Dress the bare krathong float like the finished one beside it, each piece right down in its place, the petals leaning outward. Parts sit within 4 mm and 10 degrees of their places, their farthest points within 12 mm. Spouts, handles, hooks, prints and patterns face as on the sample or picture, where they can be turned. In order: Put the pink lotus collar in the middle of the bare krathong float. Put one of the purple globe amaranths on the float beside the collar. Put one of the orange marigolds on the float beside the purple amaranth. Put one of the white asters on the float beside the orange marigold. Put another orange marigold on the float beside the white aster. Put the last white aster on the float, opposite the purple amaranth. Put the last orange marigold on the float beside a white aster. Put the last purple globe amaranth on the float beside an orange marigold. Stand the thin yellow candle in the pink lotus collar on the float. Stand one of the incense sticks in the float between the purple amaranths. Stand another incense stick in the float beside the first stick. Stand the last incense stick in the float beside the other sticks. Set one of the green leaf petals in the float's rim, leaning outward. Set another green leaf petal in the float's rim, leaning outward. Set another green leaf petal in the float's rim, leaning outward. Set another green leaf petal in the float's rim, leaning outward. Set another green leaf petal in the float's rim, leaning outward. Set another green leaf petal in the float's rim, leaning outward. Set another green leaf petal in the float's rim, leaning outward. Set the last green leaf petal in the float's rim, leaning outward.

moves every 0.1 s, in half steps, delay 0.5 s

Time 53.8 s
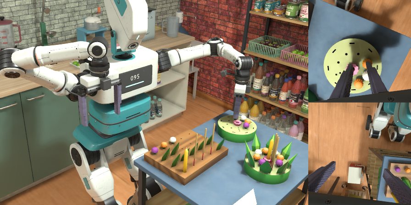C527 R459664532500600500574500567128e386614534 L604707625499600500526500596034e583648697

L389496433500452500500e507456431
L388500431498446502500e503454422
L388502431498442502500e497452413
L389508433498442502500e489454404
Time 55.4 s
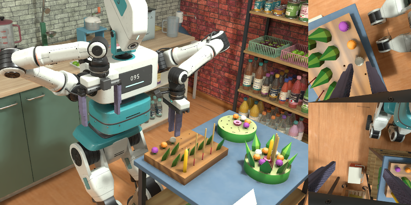C527 R459664532500600500574500567128e386614534 L528709579500600501448499585034e575623635

L502514500
L500526500
L500534500e498508490
L500530500
L500520500
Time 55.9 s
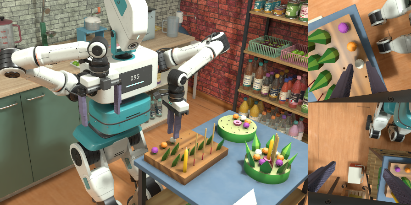C527 R459664532500600500574500567128e386614534 L528710579499600500448500585034e575623635

hold
L500502500
hold
hold
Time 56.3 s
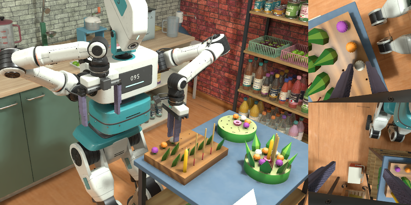C527 R459664532500600500574500567128e386614534 L528716579499600501448499585034e575625633

L500500500500502500497
L500500500500502500496
hold
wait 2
L500500500500500500497
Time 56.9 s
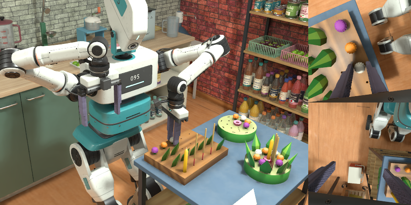C527 R459664532500600500574500567128e386614534 L528717579499600500448499585034e575626633

hold
L500500500500500500497
L500490500
L500470500
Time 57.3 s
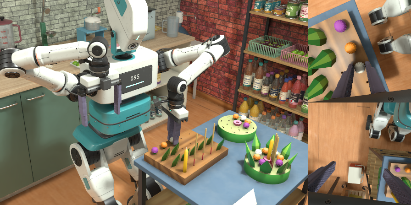C527 R459664532500600500574500567128e386614534 L528717579499600500449500586030e575626633

L502452500
L504438501
L522436516500498500500
L551442539
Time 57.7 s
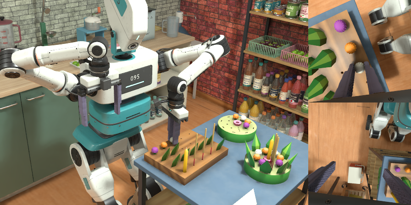C527 R459664532500600500574500567128e386614534 L528717579499600500449499586025e575626633

L579456558500496500500e530496598
L600470570500490500500e531510616
L609482578502484500500e528526621
L612490580502482500500e522538618
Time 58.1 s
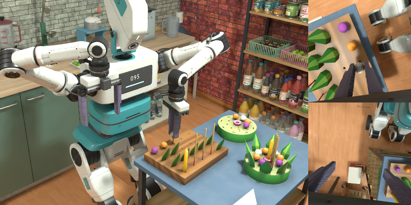C527 R459664532500600500574500567128e386614534 L529706579500600500448500586025e576621639

L614496579502482498500e512544612
L614500579502482498500e502548604
L614504579502484500500e496552595
L614510579502488500500e492552583
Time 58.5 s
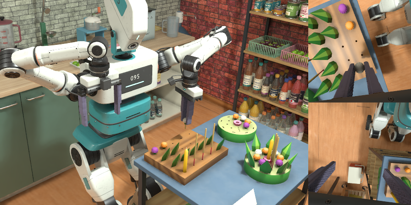C527 R459664532500600500574500567128e386614534 L547697593499600499443500582025e582624664

L609518574e489548567
L595528565e489542549
L569534547e492532532
L538534525
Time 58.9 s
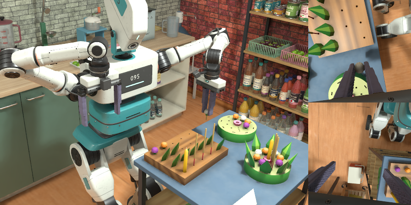C527 R459664532500600500574500567128e386614534 L575696612499600499432500573025e584635688

L516526509
hold
hold
hold
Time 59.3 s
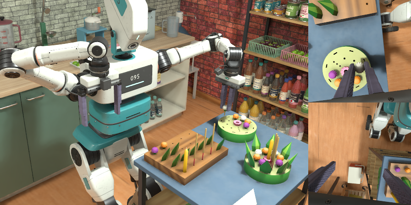C527 R459664532500600500574500567128e386614534 L594700625498600499430499571025e581645700

L502510500
L502520500
L500520500
L500516500
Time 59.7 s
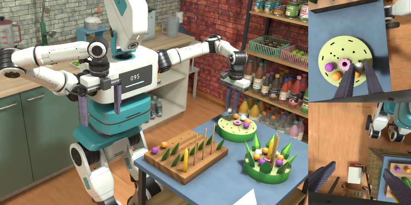C527 R459664532500600500574500567128e386614534 L597705627499600500430500571025e581646700

L500514500
L500514500
hold
hold
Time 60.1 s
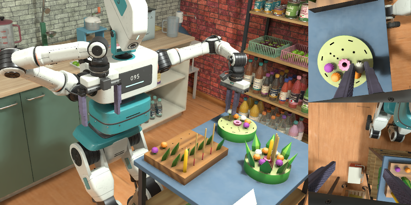C527 R459664532500600500574500567128e386614534 L597707627499600500430499571025e581647700

hold
L500502500500498498510
hold
L500500500500500500500
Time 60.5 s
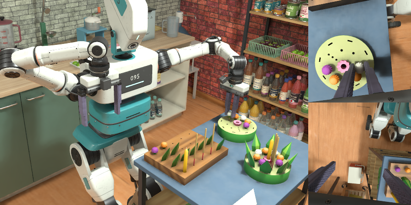C527 R459664532500600500574500567128e386614534 L597710627499600500430499571025e581647701

hold
hold
hold
L500488498
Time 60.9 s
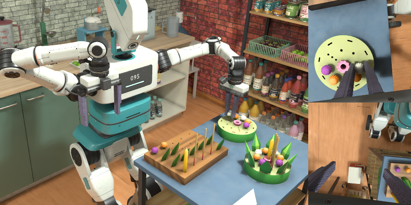C527 R459664532500600500574500567128e386614534 L597710627500600500429500571025e581648701

L500468498
L505458495
L512464489
L515480485
L517502482
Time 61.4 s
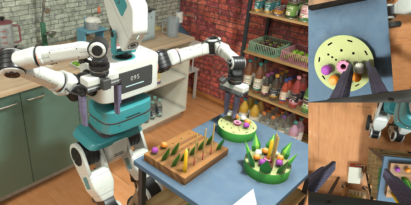C527 R459664532500600500574500567128e386614534 L597710627500600500430500571035e581647701

L513520485
L507532495
L502534500e500502500
L500534500
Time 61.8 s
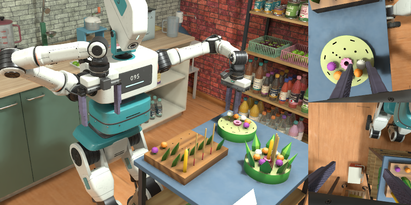C527 R459664532500600500574500567128e386614534 L599702625500600500430500571035e582644698

L500524500
L500514502
hold
hold
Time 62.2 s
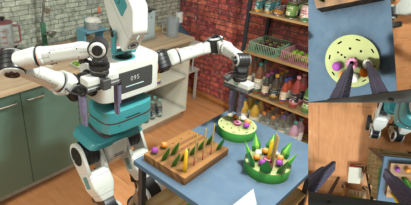C527 R459664532500600500574500567128e386614534 L601707623499600500430500571035e583644696

hold
L500488500
L496470499
L479458486
